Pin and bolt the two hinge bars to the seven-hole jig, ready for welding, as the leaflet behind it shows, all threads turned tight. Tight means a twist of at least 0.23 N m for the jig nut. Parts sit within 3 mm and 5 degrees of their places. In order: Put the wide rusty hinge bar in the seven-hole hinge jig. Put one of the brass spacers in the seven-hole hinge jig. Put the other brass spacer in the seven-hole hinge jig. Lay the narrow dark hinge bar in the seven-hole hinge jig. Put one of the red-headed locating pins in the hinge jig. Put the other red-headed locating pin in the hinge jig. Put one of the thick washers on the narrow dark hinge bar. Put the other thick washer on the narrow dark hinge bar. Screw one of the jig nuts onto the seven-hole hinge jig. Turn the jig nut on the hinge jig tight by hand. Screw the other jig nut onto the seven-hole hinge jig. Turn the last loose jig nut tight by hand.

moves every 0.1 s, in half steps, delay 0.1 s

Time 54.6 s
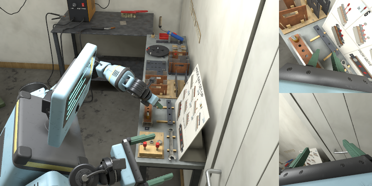C538 R518643364592507539536528411110e453681280 L531728517549579538571490430039e441685539

L554518539491444492500
L551522536492444491500
L543528533494444492500
L531534525492446493500
L517536515494458495500
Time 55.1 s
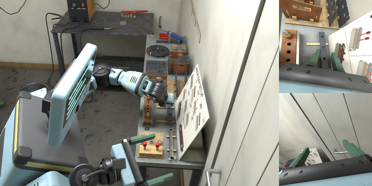C538 R518643364592507539536528411110e453681280 L544735527529579553595480477039e457690523

L505532507495470496500
L500518503498484496500
hold
hold
hold
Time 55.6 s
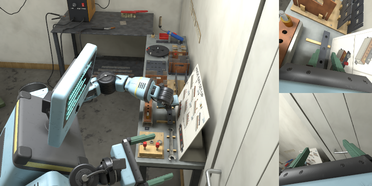C538 R518643364592507539536528411110e453681280 L545740528522580556597476496039e459693520

L501514498
L501526498500502503500
L501532498
L500530500
L500524500
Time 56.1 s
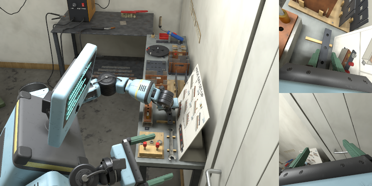C538 R518643364592507539536528411110e453681280 L546746528521580556597478495039e460696520

L500516500
L500508500
hold
L500500500500500500462
hold
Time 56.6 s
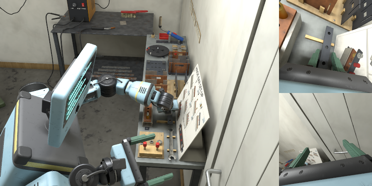C538 R518643364592507539536528411110e453681280 L546749528521580556597478495033e460697520

hold
hold
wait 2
L500484500
L497466500
L480448498
